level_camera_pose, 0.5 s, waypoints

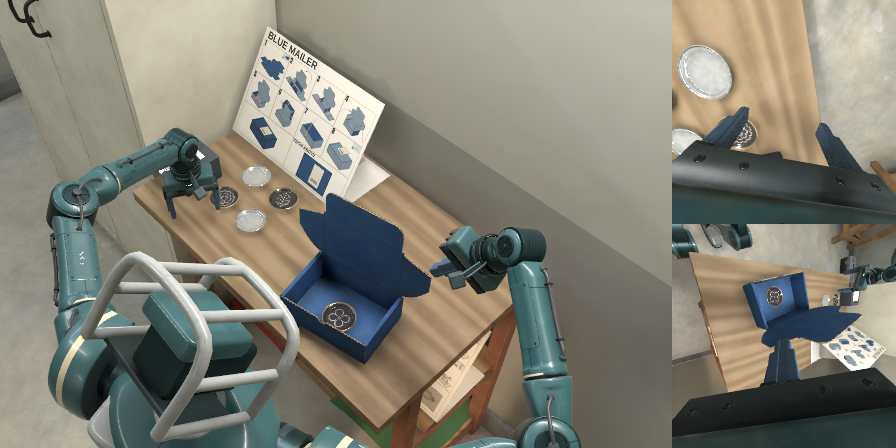R 186 1045 775, -50 78 37, -64 -62 45, 0. L -337 1283 1133, 0 100 0, -96 0 -26, 94. Base. Camera 1340, 0 76 65, 100 0 0
R546761444450578537436438545000 L416821533500600500404500474094 B500500500

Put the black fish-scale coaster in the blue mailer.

B522544454
